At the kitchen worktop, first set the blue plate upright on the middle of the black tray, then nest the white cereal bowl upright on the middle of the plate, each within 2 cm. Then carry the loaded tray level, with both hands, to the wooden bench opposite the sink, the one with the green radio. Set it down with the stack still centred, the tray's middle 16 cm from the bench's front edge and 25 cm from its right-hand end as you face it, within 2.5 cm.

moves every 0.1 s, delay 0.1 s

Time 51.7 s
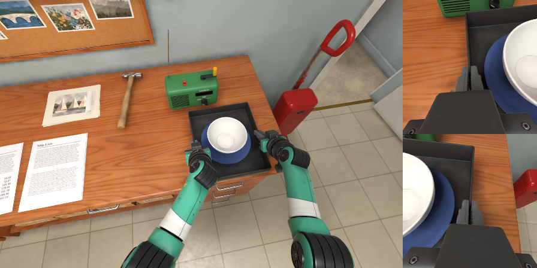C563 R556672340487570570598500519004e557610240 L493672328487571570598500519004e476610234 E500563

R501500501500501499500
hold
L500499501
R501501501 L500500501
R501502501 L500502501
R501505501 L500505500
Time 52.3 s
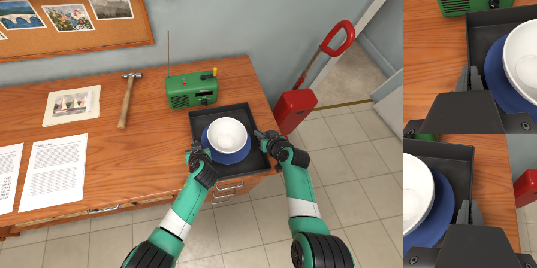C563 R556672340487571570598499519004e557610240 L494672328487571569598500519004e476610234 E500563

R501507501 L500507500
R501508501 L500507500
R501506501 L501506501
R502503501
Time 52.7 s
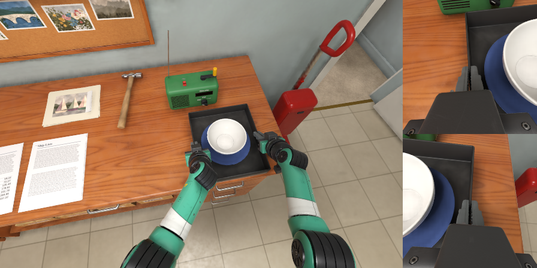C563 R556675340487571570598499519004e558609241 L493675328487571569598500519004e476608235 E500563

R501501501
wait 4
R500500501
R500501501
hold
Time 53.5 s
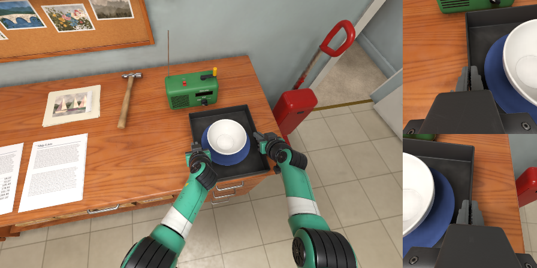C563 R556676340487571570598499518004e558608241 L494676328487571569598500518004e477607236 E500563

hold
hold
R500499500 L500498500
hold
hold
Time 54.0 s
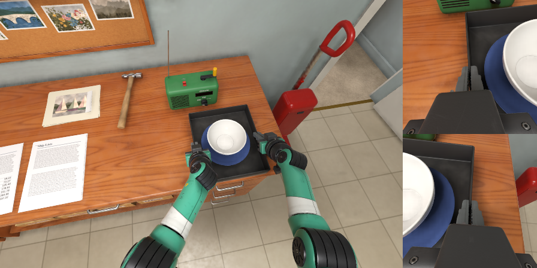C563 R556676340487571570598499518004e558608241 L494676328487571569598500519004e477608236 E500563

hold
hold
R500500502500500500521 L501500501500500500521
hold
hold
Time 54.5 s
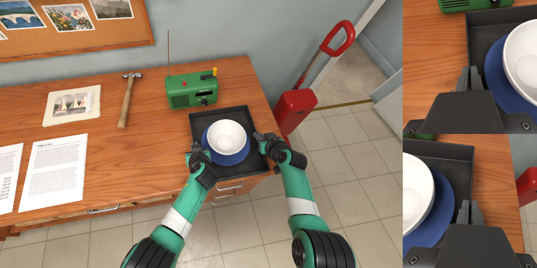C563 R556676340487571570598499518004e558608241 L493676328487571569598500518004e477608236 E500563

hold
L499501499
hold
hold
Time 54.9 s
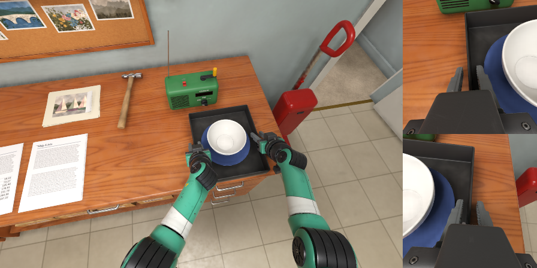C563 R556676340487571570598499518025e558608242 L494676328487571570598500518025e477607236 E500563

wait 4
R501497501502500501500 L500497501502500500500
R501492502505500501500 L500492502505500501500
R500482503510500502500 L499482503511500502500
R499472503515500503507 L499472503516500503507
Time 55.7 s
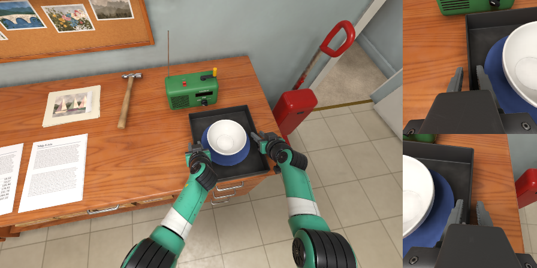C563 R557675341487569571598499518025e558609240 L494675329487569571598500518025e477609235 E500563

R500467496519500504500 L500467496520500503500
R502466487521500505515 L503466487521500504515
R505469476522500505500 L504469476522500504500
R506470469522500504507 L506470469522500504507
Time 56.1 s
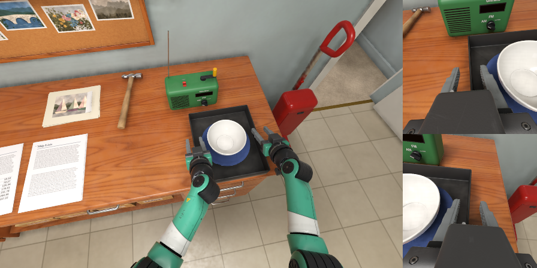C563 R557664340484552584598500518040e557619229 L494664328484552584598500518040e474618225 E500563

R506471466522500504500 L506471466522500504500
R506472465522500504503 L506472465522500504503
R506477471518500503500 L505477471518500503500
R505483479514501502500 L504483478514500502500
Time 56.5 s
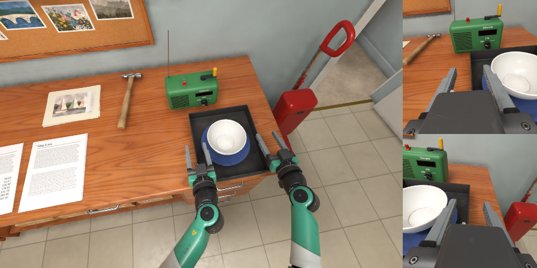C563 R558654328482528594598500519050e557628211 L496654317482528594598500518050e471626211 E500563

R503490489 L503489489
R501495495504500501500 L502495495504500501500
hold
hold
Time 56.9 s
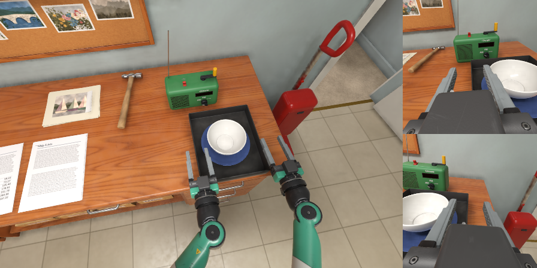C563 R560650323482517597598500518050e556630204 L497650311482516597598500518050e469628206 E500563

hold
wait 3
R500499500
hold
hold
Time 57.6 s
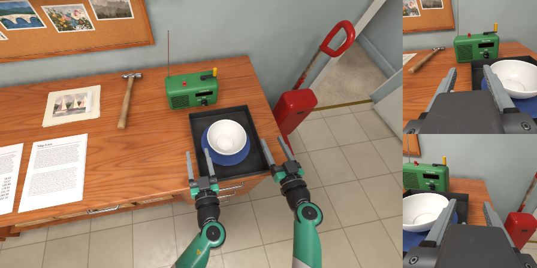C563 R560650322482516597598500518050e556630204 L497650311482515597598500518050e469628206 E500563

R500500499
hold
hold
hold
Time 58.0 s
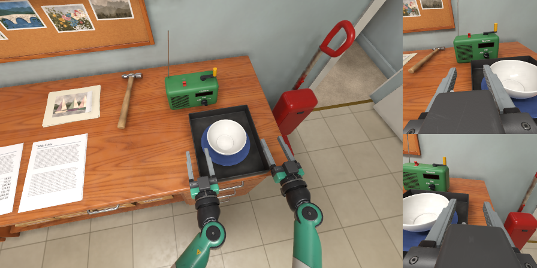C563 R560650322482516597598500518050e556630204 L497650311482515597598500518050e469628206 E500563

hold
hold
hold
hold
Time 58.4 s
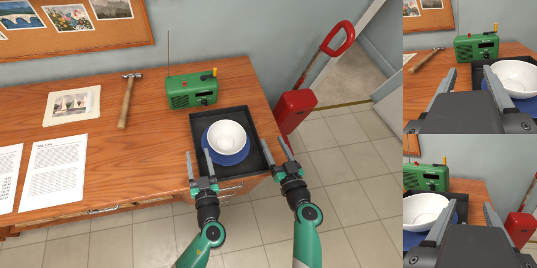C563 R560650322482516597598500518050e556630204 L497650311482515597598500518050e469628206 E500563

hold
hold
hold
hold
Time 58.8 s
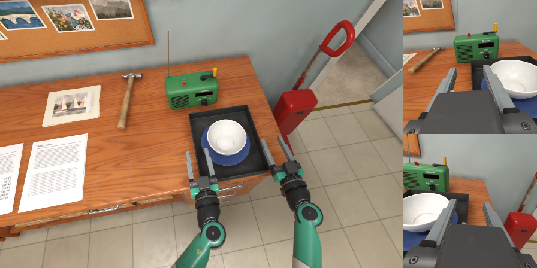C563 R560650322482516597598500518050e556630204 L497650311482515597598500518050e469628206 E500563

done
